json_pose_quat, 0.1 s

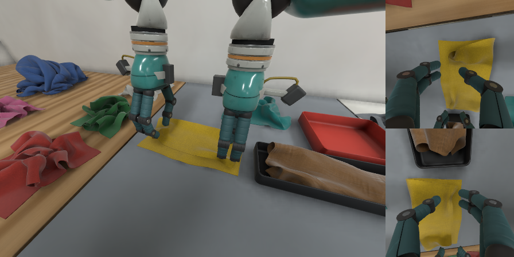R 396 -75 48, -8 2 -100, -95 30 8, 34, tips 0 -26 145, 12 25 147, -12 25 146. L 450 79 58, -9 4 -100, 89 -45 -10, 34, tips 0 26 145, 12 -25 146, -12 -25 146. Base. Head 0 38. Camera 195 0 248, 79 0 -62, 0 -100 0
{"right": {"position": [0.396, -0.075, 0.048], "rotation": [0.027, 0.593, -0.804, -0.032], "gripper": 0.034, "thumb": [0.000, -0.026, 0.145], "index": [0.012, 0.025, 0.147], "middle": [-0.012, 0.025, 0.146]}, "left": {"position": [0.450, 0.079, 0.058], "rotation": [0.042, -0.850, -0.524, 0.025], "gripper": 0.034, "thumb": [0.000, 0.026, 0.145], "index": [0.012, -0.025, 0.146], "middle": [-0.012, -0.025, 0.146]}, "base": [0.000, 0.000, 0.000], "head": [0.001, 0.663]}

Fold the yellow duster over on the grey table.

{"right": {"position": [0.395, -0.075, 0.047], "rotation": [0.022, 0.593, -0.805, -0.026], "index": [0.012, 0.024, 0.147]}, "left": {"position": [0.449, 0.077, 0.055], "rotation": [0.027, -0.816, -0.577, 0.020], "thumb": [0.000, 0.025, 0.145]}}
